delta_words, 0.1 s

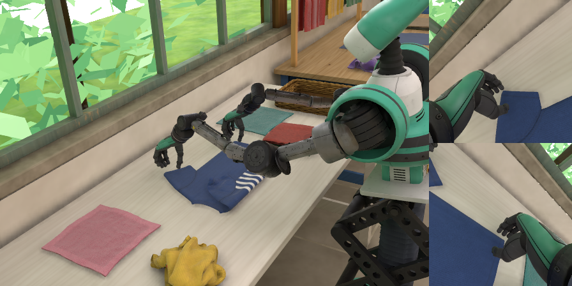R 21 834 1699, 0 100 1, -84 0 54, 35, tips 15 22 124, 21 72 125, 4 72 125, -12 73 122, -28 74 110. L -205 830 1507, -1 100 2, 84 2 -54, 35, tips 15 -22 124, 21 -72 125, 4 -72 125, -13 -73 122, -28 -75 109. Base. Camera 880, -3 45 89, 100 7 0

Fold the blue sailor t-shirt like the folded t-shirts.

R right 1 down 19 near 1 tipright 1 close 1t500500500i500499500m500499500r500499500l500499500 L down 19 tipnear 1t500500500i500500500m500500500r500500500l500500500 B500500500
